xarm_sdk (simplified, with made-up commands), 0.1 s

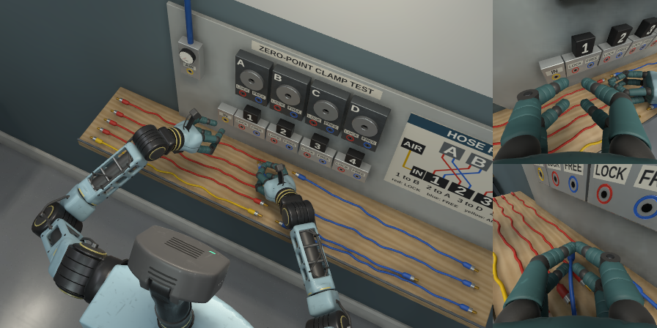R 624 63 54, 61 65 -44, 73 -69 -1, 0, tips 19 -3 130, 19 5 132, -19 2 131, -19 -15 131. L 601 216 174, 76 -37 -54, -43 -90 1, 16, tips 19 16 131, 19 -16 131, -19 -16 131, -19 17 131. Base. Camera -235 -261 1559, 48 22 -85, 44 -90 2
right.set_servo_cartesian([624.4, 62.7, 53.8, -179.2, -63.6, 45.8])
right.set_gripper_position(0)
right.move_thumb(18.6, -3.2, 130.3)
right.move_index(18.6, 5.3, 132.3)
right.move_middle(-18.6, 2.5, 131.5)
right.move_ring(-18.6, -15.2, 131.2)
left.set_servo_cartesian([600.6, 216.4, 173.7, 179.4, -57.6, -25.3])
left.set_gripper_position(124)
left.move_thumb(18.6, 16.5, 130.9)
left.move_index(18.6, -16.1, 130.9)
left.move_middle(-18.6, -16.1, 130.9)
left.move_ring(-18.6, 16.6, 131.2)
base.move(0.0, 0.0, 0.0)

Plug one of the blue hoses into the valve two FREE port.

right.set_servo_cartesian([603.9, 56.1, 89.4, -179.3, -63.5, 37.8])
right.set_gripper_position(1)
right.move_thumb(18.6, 27.0, 106.9)
right.move_index(18.6, -39.6, 88.3)
right.move_middle(-18.6, -40.7, 88.7)
right.move_ring(-18.6, 29.5, 95.3)
left.set_servo_cartesian([600.1, 216.5, 173.9, 179.5, -57.6, -25.3])
left.set_gripper_position(132)
left.move_thumb(18.6, 16.9, 131.5)
left.move_index(18.6, -17.0, 131.4)
left.move_middle(-18.6, -17.0, 131.4)
left.move_ring(-18.6, 16.7, 131.5)
base.move(0.1, -0.2, 0.0)
